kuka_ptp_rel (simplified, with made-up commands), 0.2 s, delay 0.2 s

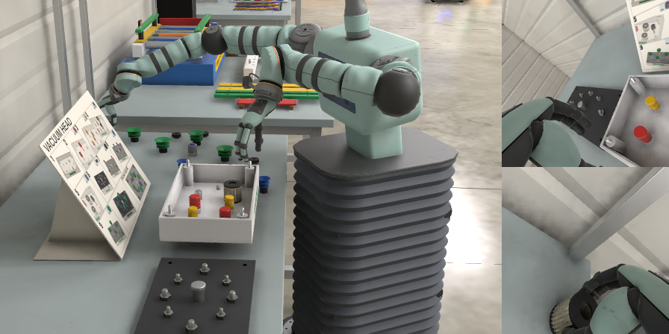R joints 80 67 -94 50 -120 54 -127, 634 -563 35, 0 0 -100, 64 -77 0, 38, tips 13 14 104, 20 65 105, 6 66 105. L joints 85 82 -60 127 111 -125 145, 472 289 219, 0 0 -100, -77 -64 0, 53, tips 13 -6 105, 20 -72 105, 6 -72 106. Torso joints 217. Base. Camera 1005 1622 750, -35 -86 -37, -93 37 0

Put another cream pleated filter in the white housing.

R: PTP_REL {A1 0.35, A2 0.54, A3 -0.23, A4 1.46, A5 -0.64, A6 0.32, A7 0.76}
R: GRIP(21.8)
R: SET_thumb({thumb_x -0.2, thumb_y -8.7, thumb_z 3.0})
R: SET_index({index_x 0.4, index_y 3.3, index_z 0.8})
R: SET_middle({middle_x 0.3, middle_y 3.4, middle_z 1.7})
L: PTP_REL {A1 -0.27, A2 0.16, A3 0.35, A4 0.07, A5 -0.25, A6 0.39, A7 -0.81}
L: GRIP(53.3)
